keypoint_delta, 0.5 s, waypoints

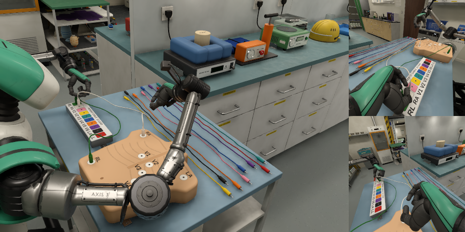R -56 494 846, -68 73 5, 8 0 100, 5, tips 18 33 107, 18 62 108, 7 43 74, -10 40 66, -21 39 59. L -382 610 1074, -5 74 -67, -100 1 8, 0, tips 17 -38 106, 19 -56 107, 6 -43 74, -10 -40 66, -21 -39 60. Base. Camera 1523, 3 53 84, 100 -5 0

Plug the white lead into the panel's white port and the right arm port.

R500500500499500495500500504t500500500i500500500m500500499r500500500l501500499 L500507490t500501500i499499500m500500500r500500500l500500500 B500500500
